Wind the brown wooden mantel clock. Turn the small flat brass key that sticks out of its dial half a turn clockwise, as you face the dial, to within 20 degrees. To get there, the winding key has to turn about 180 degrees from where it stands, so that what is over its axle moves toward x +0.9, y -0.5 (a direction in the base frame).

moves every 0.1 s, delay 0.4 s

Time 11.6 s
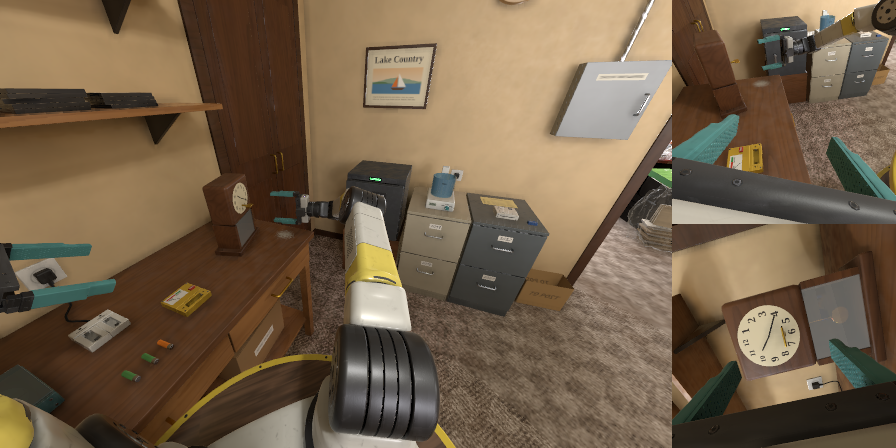C529 R434607471401500513500600497110e519567385 L386574334543548577577525442110e420486254

hold
hold
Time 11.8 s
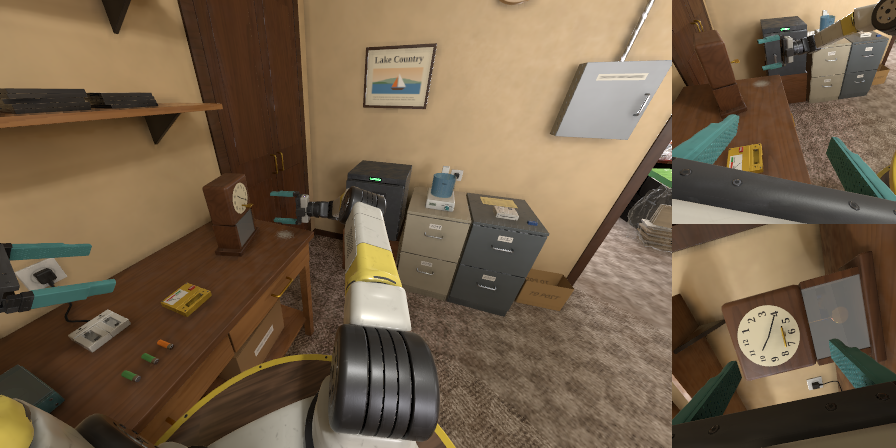C529 R434607471401500513500600497110e519567385 L386574334543547577577525442110e420486254

hold
hold
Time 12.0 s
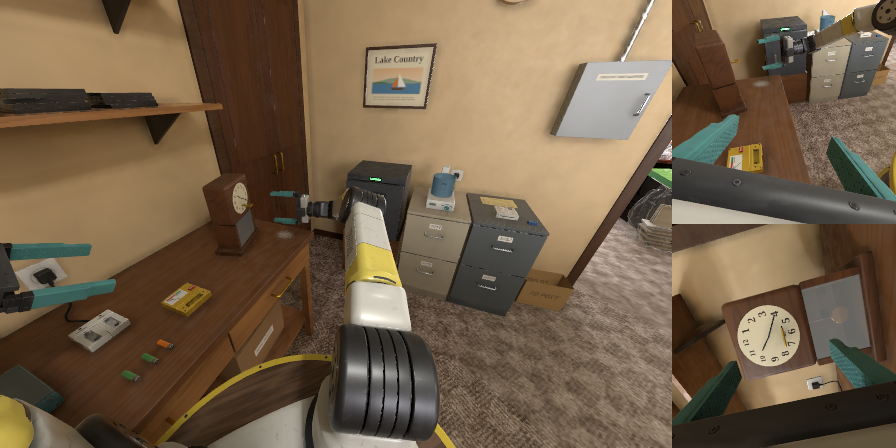C529 R434607471401500513500600497110e519567385 L386574334543547577577525442110e420486254

done
